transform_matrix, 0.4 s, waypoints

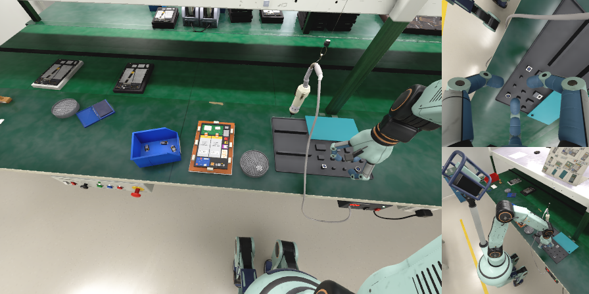R 344 -162 117, 0 1 -100, 100 4 0, 42, tips 0 -29 132, 25 14 132, -25 14 132. Base. Head 5 58. Camera 50 216 636, 53 5 -85, 9 -100 0
matrix: -0.036 0.999 -0.003 0.344 0.999 0.036 0.011 -0.162 0.011 -0.002 -1.000 0.117; gripper: 0.042; thumb: 0.000 -0.029 0.132; index: 0.025 0.014 0.132; middle: -0.025 0.014 0.132
base: 0.000 0.000 0.000
head: 0.086 1.012

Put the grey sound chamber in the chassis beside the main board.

matrix: -0.037 0.999 0.006 0.464 0.999 0.037 0.003 -0.210 0.003 0.006 -1.000 0.048
